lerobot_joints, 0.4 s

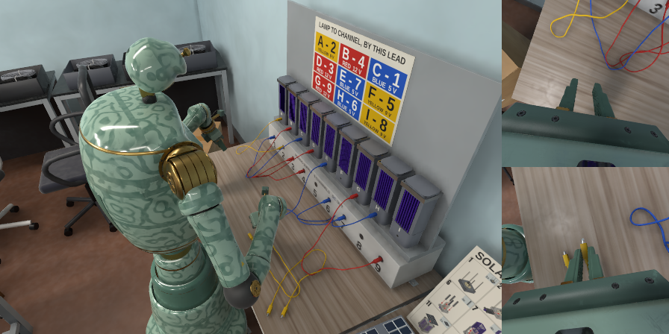R joints 2 38 -32 122 72 -84 -14, 308 -135 60, 10 49 -86, 98 -20 0, 11. L joints -1 11 3 137 64 -138 59, 365 275 156, 38 0 -93, 0 -100 1, 28. Torso joints 364. Base. Camera -108 -829 981, 38 68 -63, 85 -53 -6
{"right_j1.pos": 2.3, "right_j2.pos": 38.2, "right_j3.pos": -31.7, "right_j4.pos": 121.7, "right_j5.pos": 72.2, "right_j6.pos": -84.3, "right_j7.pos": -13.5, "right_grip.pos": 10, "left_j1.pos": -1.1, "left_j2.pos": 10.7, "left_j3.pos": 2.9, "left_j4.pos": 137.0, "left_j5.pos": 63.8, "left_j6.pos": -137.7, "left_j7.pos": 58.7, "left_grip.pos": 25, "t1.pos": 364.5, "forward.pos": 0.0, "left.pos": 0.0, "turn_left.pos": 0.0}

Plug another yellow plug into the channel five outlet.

{"right_j1.pos": 9.9, "right_j2.pos": 29.2, "right_j3.pos": -31.1, "right_j4.pos": 131.8, "right_j5.pos": 63.9, "right_j6.pos": -104.0, "right_j7.pos": 31.4, "right_grip.pos": 5, "left_j1.pos": -1.1, "left_j2.pos": 10.7, "left_j3.pos": 2.9, "left_j4.pos": 137.0, "left_j5.pos": 63.9, "left_j6.pos": -137.8, "left_j7.pos": 58.8, "left_grip.pos": 25, "t1.pos": 364.3, "forward.pos": 0.0, "left.pos": 0.0, "turn_left.pos": 0.0}
